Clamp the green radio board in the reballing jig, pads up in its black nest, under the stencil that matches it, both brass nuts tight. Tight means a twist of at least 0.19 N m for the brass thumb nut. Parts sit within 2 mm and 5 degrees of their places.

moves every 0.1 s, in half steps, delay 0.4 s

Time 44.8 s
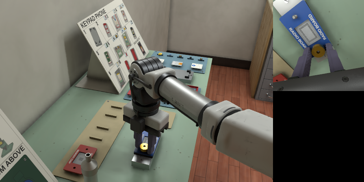C531 R503630390501600500595499468030e557568318

R500500500499384502500
R500500500499382502500
R500500500500382500500e499494502
R500500500500384500500
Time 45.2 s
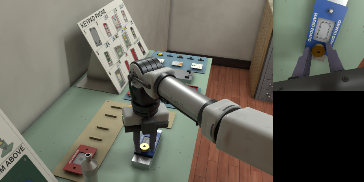C531 R503630390501600500587499549030e557566318

R500500500500384500500
R500500500499382502500
R500498500499382502500
R500498500499384502500
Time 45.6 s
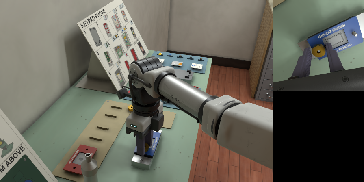C531 R503630390501600500523500597030e558564319

R500500500500384500500
R499500502500384500500e499492504
R500500500500382500500
R500500500499390502500
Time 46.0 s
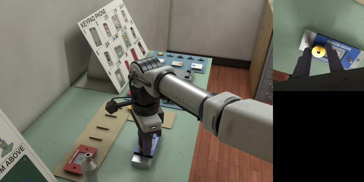C531 R503630390501600500452501588030e558561319

R500500500499430502500
R502500501500472500500
hold
R500500500500500500484
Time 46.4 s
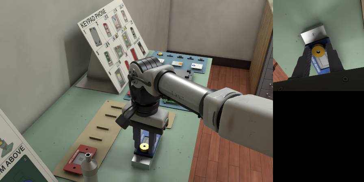C531 R503630390501600500403501523030e558558320

hold
hold
hold
hold
